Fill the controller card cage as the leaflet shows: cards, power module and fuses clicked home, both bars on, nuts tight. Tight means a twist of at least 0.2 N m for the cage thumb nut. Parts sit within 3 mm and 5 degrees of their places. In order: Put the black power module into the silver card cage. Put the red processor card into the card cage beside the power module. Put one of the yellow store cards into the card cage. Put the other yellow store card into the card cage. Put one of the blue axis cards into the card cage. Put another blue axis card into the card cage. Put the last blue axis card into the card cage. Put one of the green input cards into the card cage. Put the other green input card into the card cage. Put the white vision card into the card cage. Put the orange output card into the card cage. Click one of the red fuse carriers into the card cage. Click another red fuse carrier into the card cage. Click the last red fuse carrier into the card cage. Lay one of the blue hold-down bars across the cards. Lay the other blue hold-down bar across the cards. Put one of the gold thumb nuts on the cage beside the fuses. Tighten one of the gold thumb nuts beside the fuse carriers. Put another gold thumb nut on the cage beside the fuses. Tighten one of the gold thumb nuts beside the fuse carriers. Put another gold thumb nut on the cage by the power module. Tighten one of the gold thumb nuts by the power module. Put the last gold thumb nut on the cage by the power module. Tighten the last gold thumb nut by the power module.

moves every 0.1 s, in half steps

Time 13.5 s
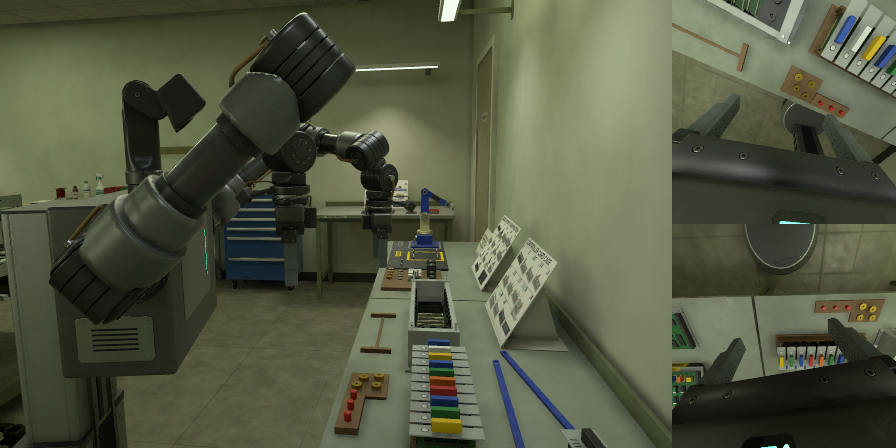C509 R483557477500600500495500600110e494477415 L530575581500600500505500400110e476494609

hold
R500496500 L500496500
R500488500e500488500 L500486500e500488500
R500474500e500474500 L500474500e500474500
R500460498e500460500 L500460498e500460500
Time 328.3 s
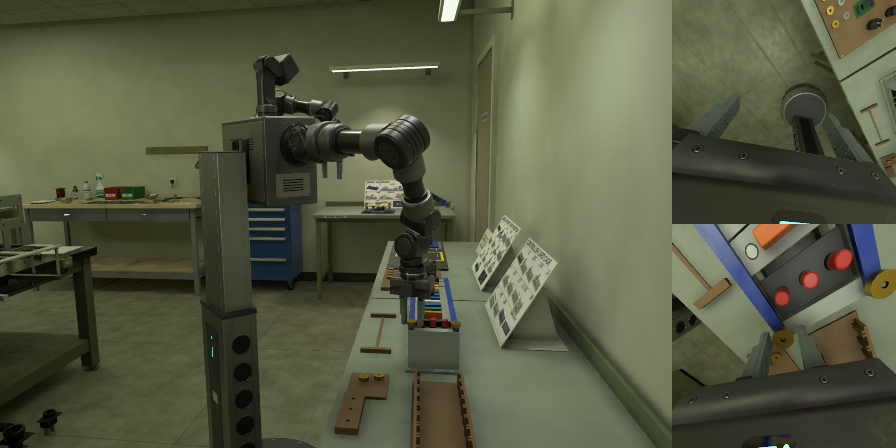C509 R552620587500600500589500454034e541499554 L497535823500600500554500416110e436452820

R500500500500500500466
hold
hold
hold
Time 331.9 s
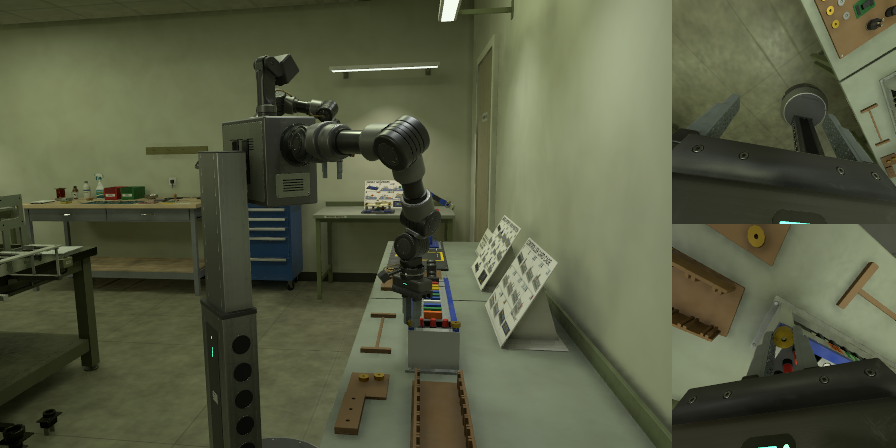C509 R551620587500600500445500583025e541499553 L497535823500600500554500416110e436452820

hold
R500500500500524500500
R500500500500546500500
R500500500500558500500
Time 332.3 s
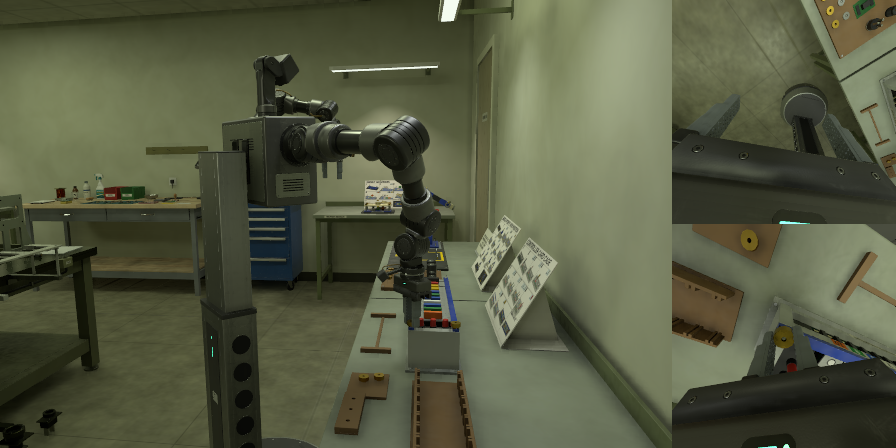C509 R551620587500600500457500590025e540499553 L497535823500600500554500416110e436452820

R500500500500554500500
R500500500500536500500
R500500500500518500500
hold
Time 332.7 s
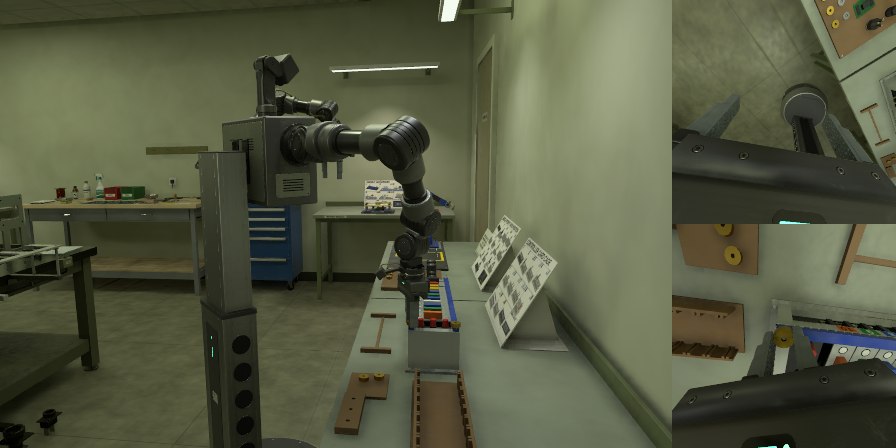C509 R552620587500600500480500598025e540499553 L497535823500600500554500416110e436452820

hold
R500500500500502500515
hold
hold
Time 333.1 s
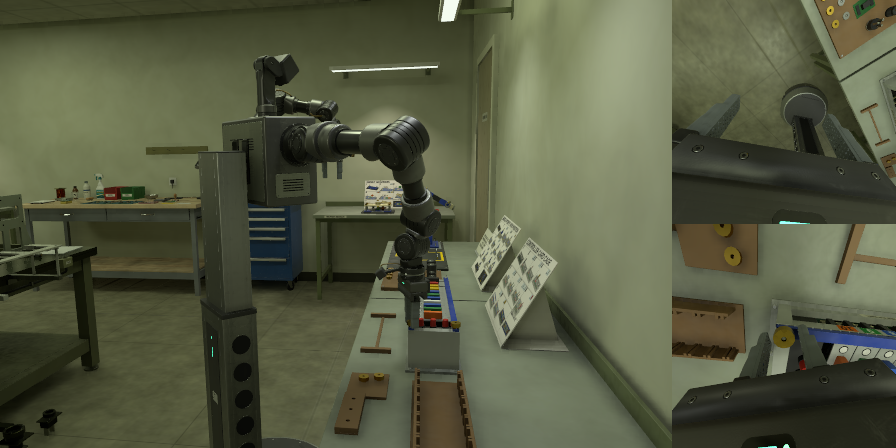C509 R552620587500600500481500598040e540499553 L497535823500600500554500416110e436452820

hold
hold
hold
R496470498500494500500
R490444496500482500500
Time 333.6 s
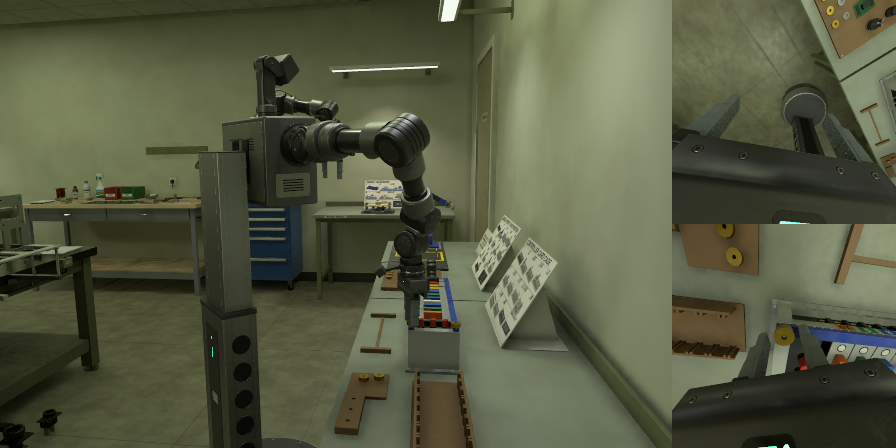C509 R551617587500600500479500598040e541497554 L497535822500600500554500416110e436452820

R475442487500452500500
R461462478500422500500
R454482470500404500500
R452494468500400500500
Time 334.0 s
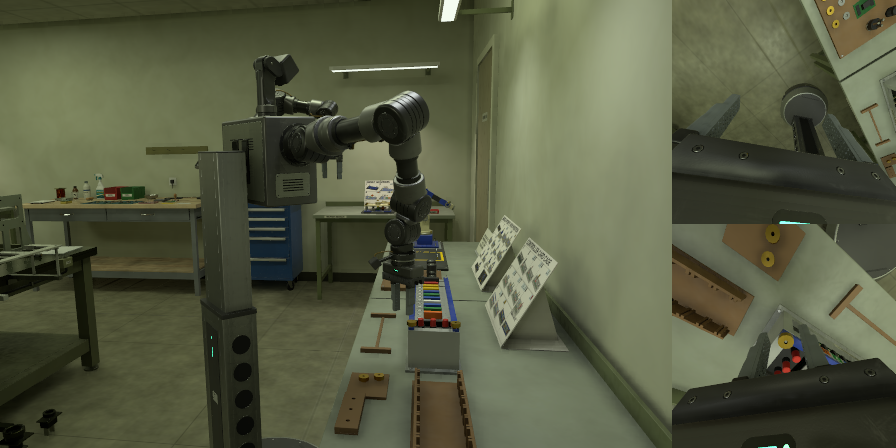C509 R544610583500600500432500574040e541485555 L497535823500600500554500416110e436452820

R454500468502400500500
R454502468500398500500
R452500468500398500500
R452500470500400500500
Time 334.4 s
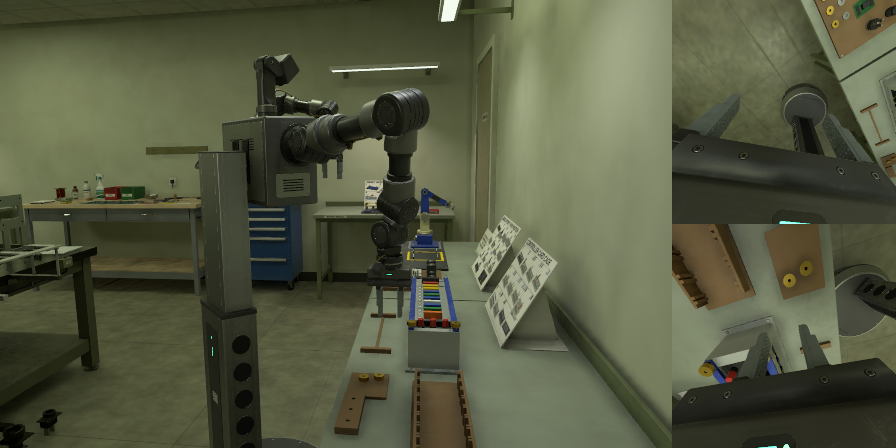C509 R535610576500600500401500514040e540481555 L497535822500600500554500416110e436452820

R452498470500400500500
R452500470500398500500
R452500468500398500500
R454502468500400500500
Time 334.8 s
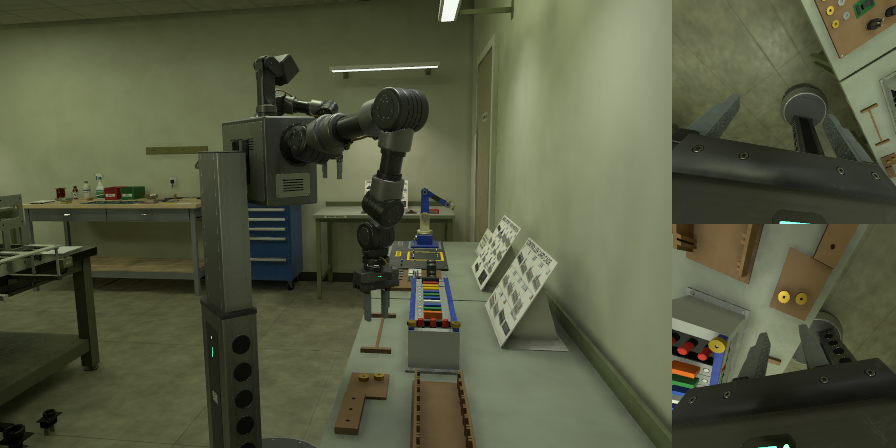C509 R525610570500600500415500447040e540480555 L497535823500600500554500416110e436452820

R454508470500398500500
R457520472500404500500
R469554479500432500500
R481590489500462500500
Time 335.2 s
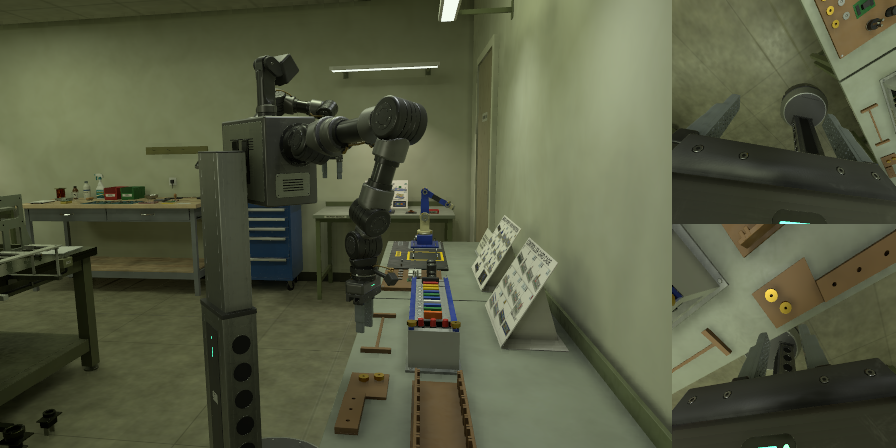C509 R518617566500600500456500410040e539486554 L497535823500600500554500416110e436452820

R494612496
R500612498
R500594500
R498572502
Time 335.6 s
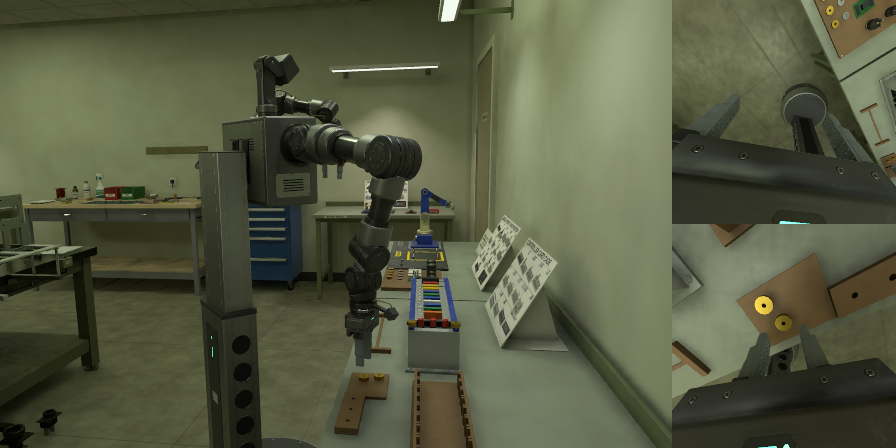C509 R517638565500600500459500409040e535507551 L497535822500600500554500416110e436452820

R500538502
R500514502
hold
hold
hold
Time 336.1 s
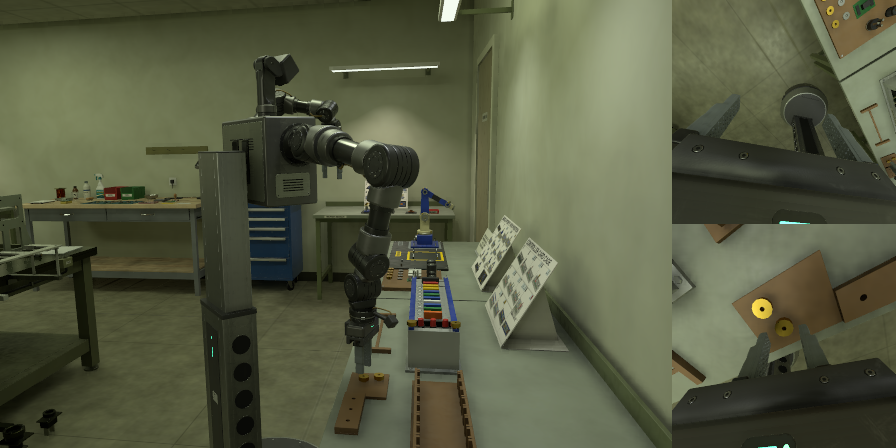C509 R517642565500600500459500409040e534512551 L497535823500600500554500416110e436452820

R500514500
R500528500
R500536500
R500532498
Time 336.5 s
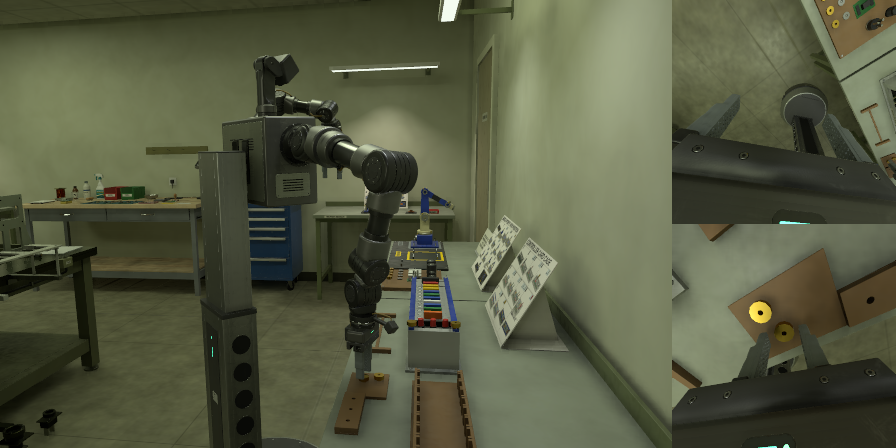C509 R517646565500600500459500409040e533516551 L497535823500600500554500416110e436452820

R500520500
R500508500
hold
R500500500500500500461
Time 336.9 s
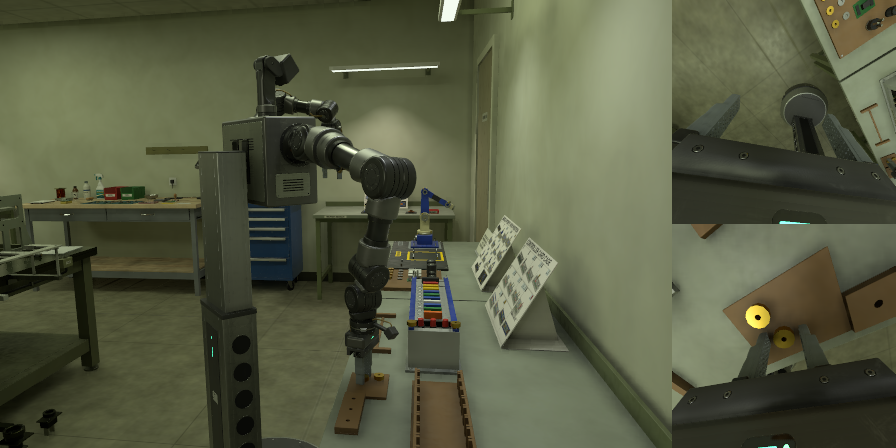C509 R518649565500600500459500409040e533519551 L497535823500600500554500416110e436452820

hold
hold
hold
hold
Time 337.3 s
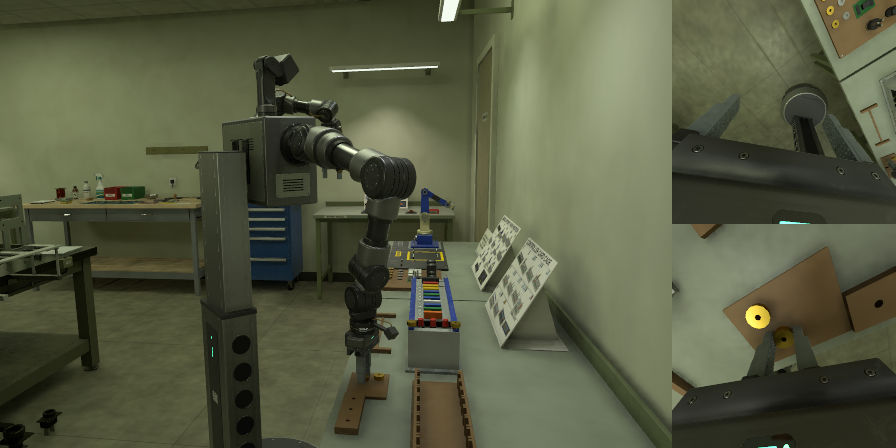C509 R518649565500600500459500409025e533519551 L497535823500600500554500416110e436452820

hold
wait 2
R500468500
R500434500
R500404500
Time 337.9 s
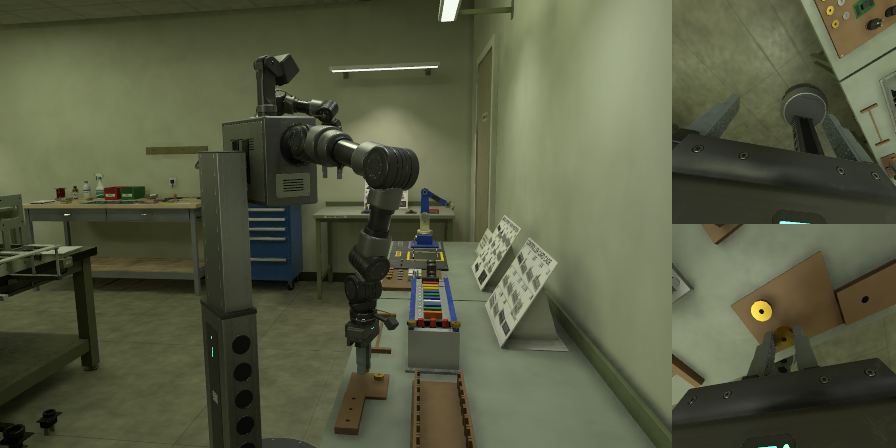C509 R518640565500600500459500409025e534513551 L497535822500600500554500416110e436452820

R498392502
R500386506500498500500
R507386512500494500500
R520402537502480500500
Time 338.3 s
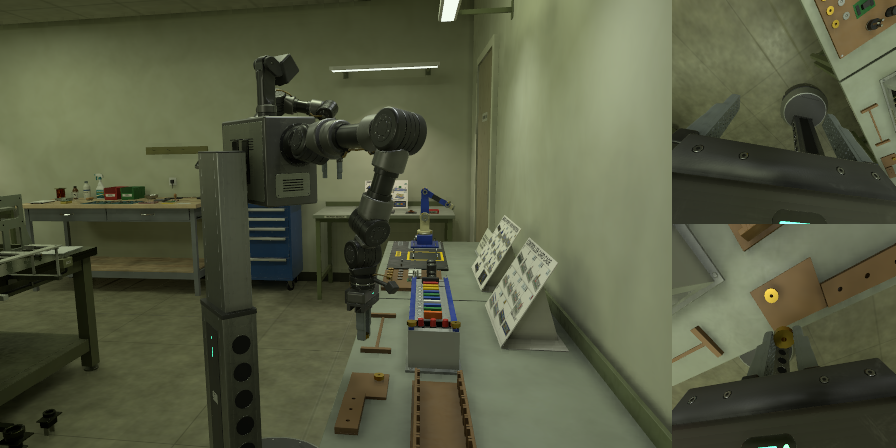C509 R518618567500600499462499408025e539492552 L497535823500600500554500416110e436452820

R535422560502466500500
R548454586502454500500
R555478597500448500500
R557494603500444502500
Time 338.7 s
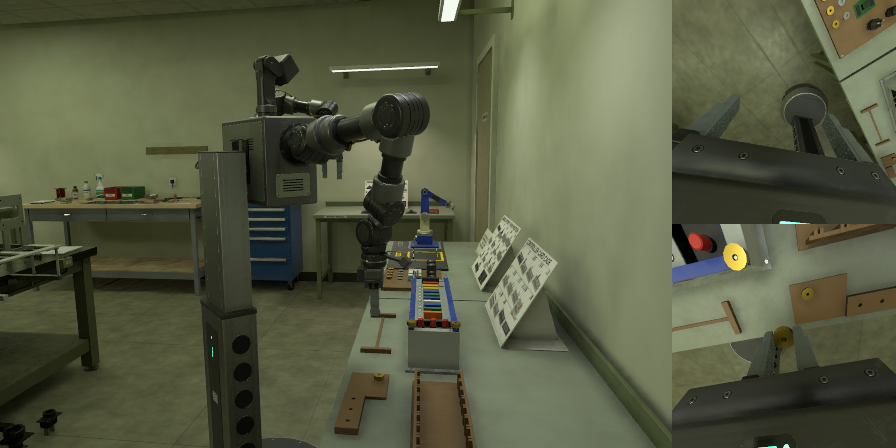C509 R528610584500600500493500400025e541483555 L497535823500600500554500416110e436452820

R557500603500442500500
R559500601500442500500
R557500601500444500500
R559500599500446500500
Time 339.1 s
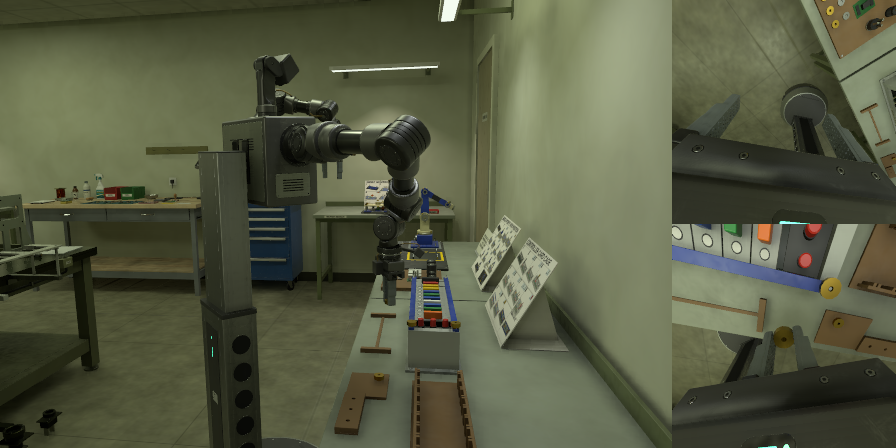C509 R539610605500600501532501405025e541499554 L497535822500600500554500416110e436452820

R557500597498446500500
R552500586498452498500e523640551
R544500576498458498500e537600562
R537502570498460500500e553552567
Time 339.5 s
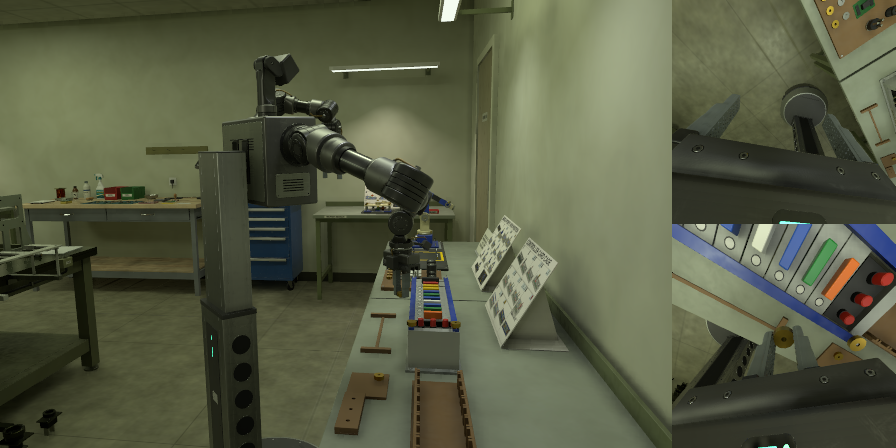C509 R549610621500600500560500420025e545525562 L497535822500600500554500416110e436452820

R538502572498460500500e566522573
R542500574500460500500e568502575
R546498580500458500500e566498579
R552498590500450500500e566498589
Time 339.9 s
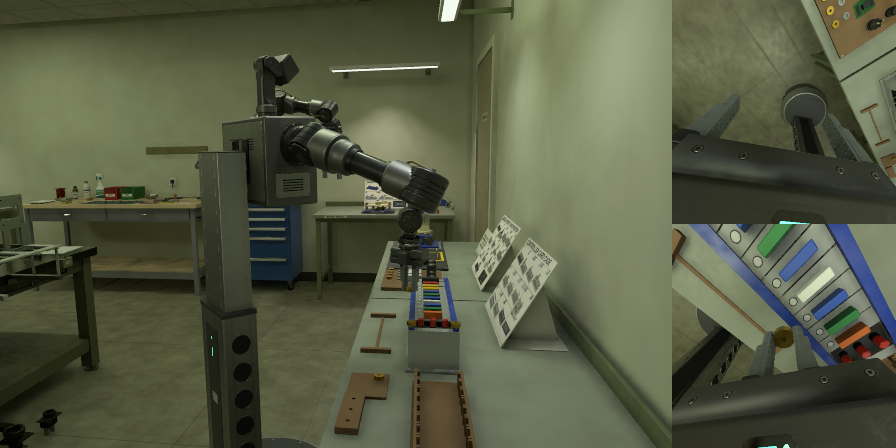C509 R558610637500600500580500441025e558528577 L497535823500600500554500416110e436452820

R555498597500446500500e565494599
R557498603500444500500e561488601
R557498605500444500500e559472607
R557500603500444500500e553464608
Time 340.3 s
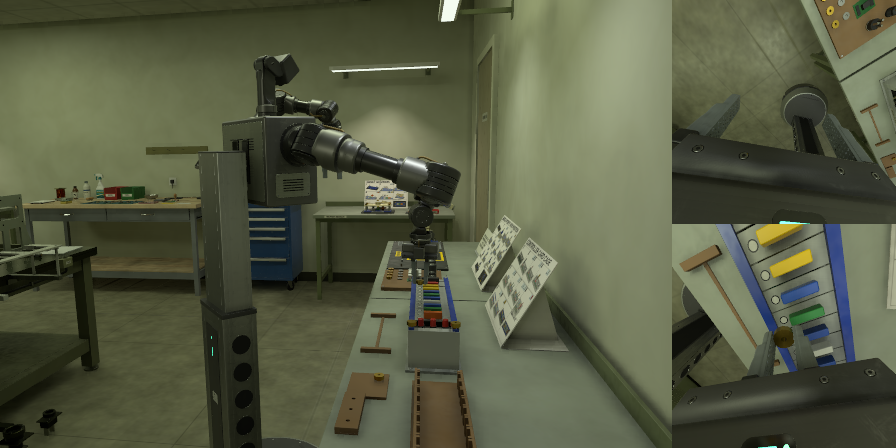C509 R569610657500600499597500476025e570526597 L497535823500600500554500416110e436452820

R559498603502444498500e545458608
R557498603502444500500e537454610
R557498601502444500500e530454613
R559498601500444498500e520466613
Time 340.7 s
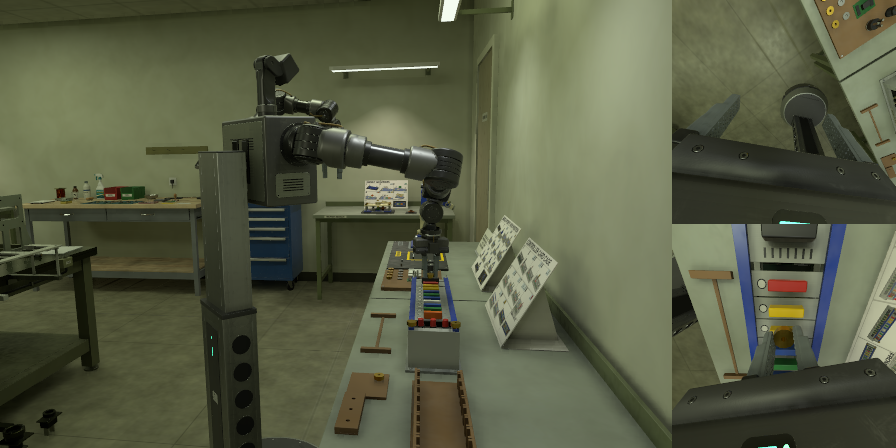C509 R581610677499600500599501514025e578517620 L497535823500600500554500416110e436452821

R557498601500444498500
R557498601500444498500
R557498601502444500500
R557498603502444500500
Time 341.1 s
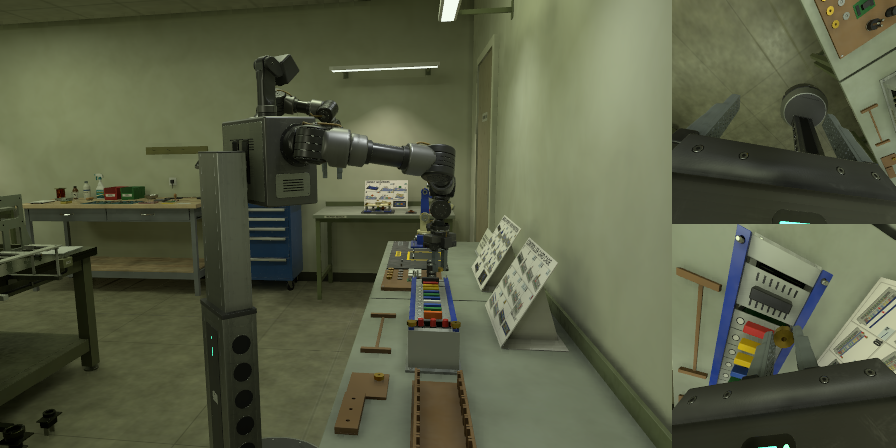C509 R592610697499600500586501551025e579514642 L497535823500600500554500416110e436452820

R553498598500448498500
R544500580500456498500
R531500557502468498500
R517498527
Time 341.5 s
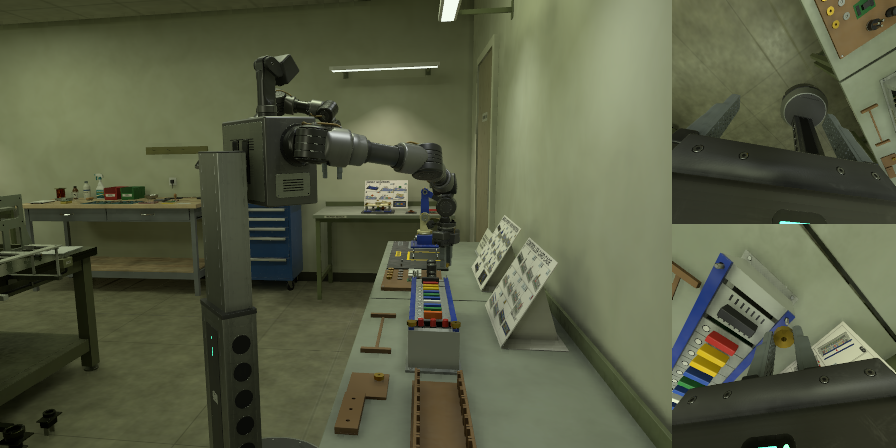C509 R600610712500600500569500572025e574513663 L497535823500600500554500416110e436452820

hold
R500500498500500500500
hold
hold
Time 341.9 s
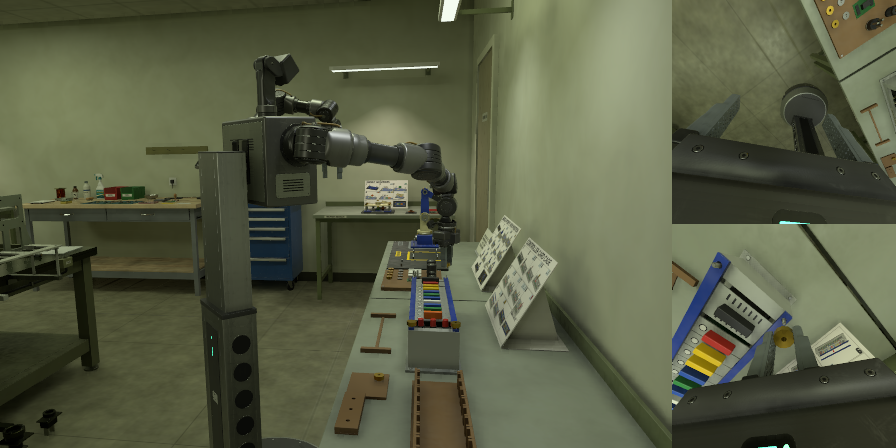C509 R601610712500600500569500572025e573513665 L497535822500600500554500416110e436452820

hold
hold
R500518498
R500534498
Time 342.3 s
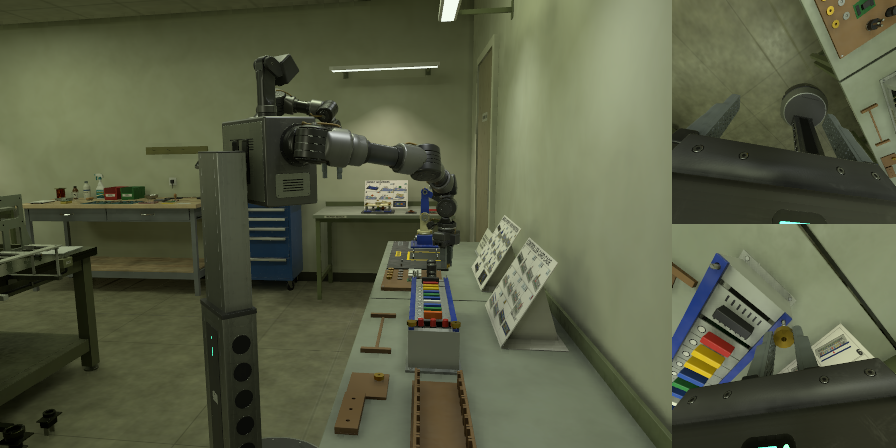C509 R600612712500600500569500572025e573514665 L497535823500600500554500416110e436452820

R500538498
R500528500
R500520502
R500516502
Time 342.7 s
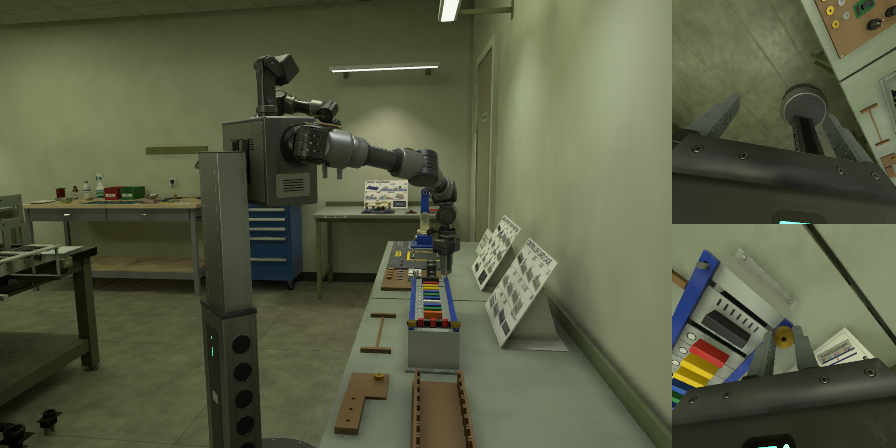C509 R601617712500600500569500572025e571518667 L497535823500600500554500416110e436452820

hold
hold
hold
R500506500500502500500
R500512500500510500500
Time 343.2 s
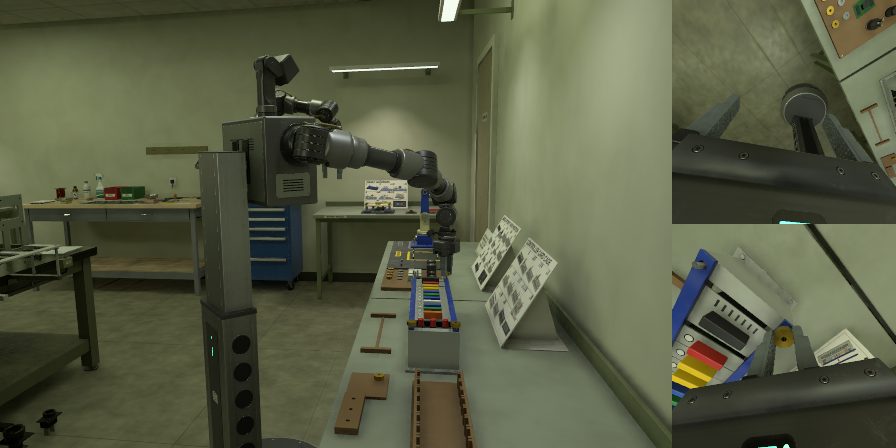C509 R601619712500600500569500572025e571520668 L497535823500600500554500416110e436452820

R498510500500546500500
R500504500500582500500
R500504500500608500500
R500504500500614500500
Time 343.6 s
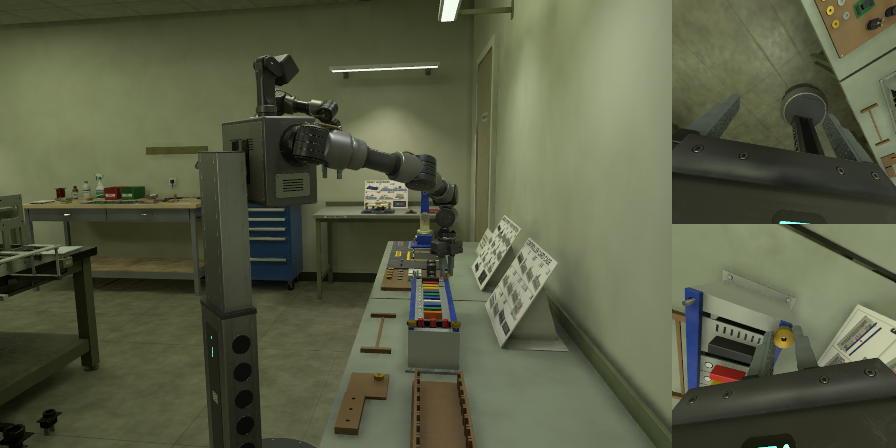C509 R601619712500600500594500533025e570523668 L497535823500600500554500416110e436452820

R500504500500616500500
R500504500500618500500
R500504500500618500500
R500504500500618500500
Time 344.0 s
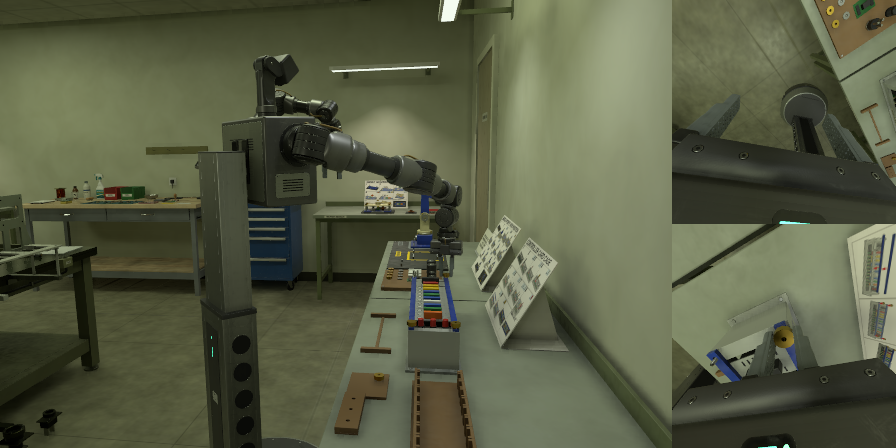C509 R600619712500600500590500456025e569526667 L497535823500600500554500416110e436452820

R500504502500618500500
R500504502500618500500
R500504502500618500500
R500504502500618500500
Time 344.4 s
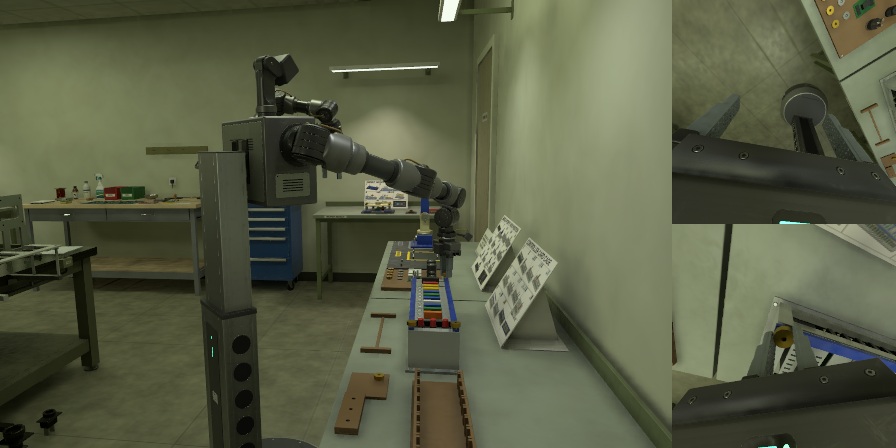C509 R600619712500600500531500405025e568530667 L497535822500600500554500416110e436452820

R500504502500618500500
R500504502500618500500
R500504502500616500500
R500504502500618500500
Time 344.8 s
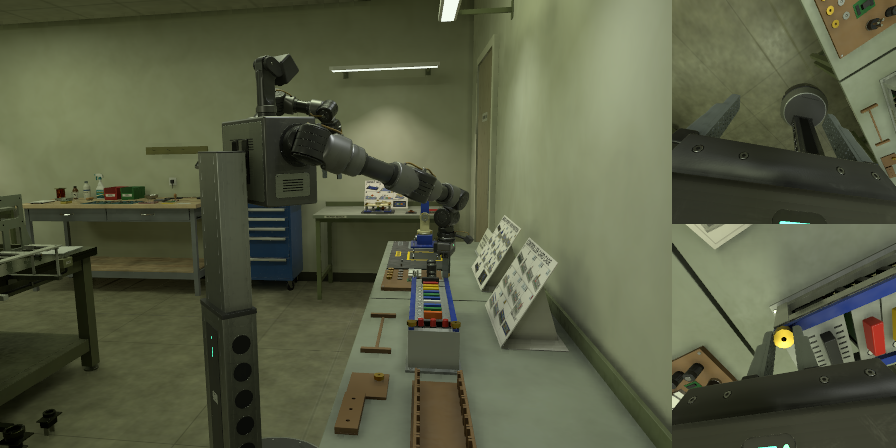C509 R600619712500600500454500411025e567532667 L497535822500600500554500416110e436452820

R500504502500618500500
R500504500500618500500
R500504500500616500500
R500504500500618500500
